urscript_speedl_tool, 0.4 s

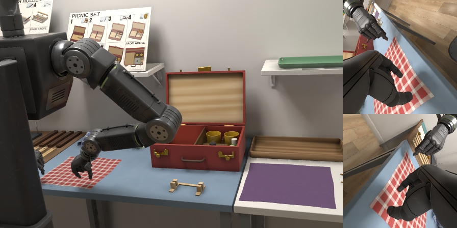R -382 620 1305, 8 94 33, -95 -3 31, 20, tips 13 17 104, 12 62 105, 5 36 63, -8 34 56, -18 33 50. L -586 619 1375, 13 94 31, -95 3 30, 19, tips 13 -17 104, 13 -62 106, 6 -36 62, -8 -34 55, -18 -33 50. Base. Camera 1468, -2 29 96, 100 8 0

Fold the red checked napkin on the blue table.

speedl(in_tool([0.005, 0.001, 0.014, 0.00, 0.00, 0.00]), a=5) # right
rq_move(191) # right
set_thumb([0.000, 0.000, 0.000]) # right
set_index([0.000, 0.000, 0.000]) # right
set_middle([0.000, 0.000, 0.000]) # right
set_ring([0.000, 0.000, 0.000]) # right
set_little([0.000, 0.000, 0.000]) # right
speedl(in_tool([0.005, 0.000, 0.013, 0.00, 0.00, 0.00]), a=5) # left
rq_move(193) # left
set_thumb([0.000, 0.000, 0.000]) # left
set_index([0.000, 0.000, 0.000]) # left
set_middle([0.000, 0.000, 0.000]) # left
set_ring([0.000, 0.000, 0.000]) # left
set_little([0.000, 0.000, 0.000]) # left
set_base([0.000, 0.000, 0.000])
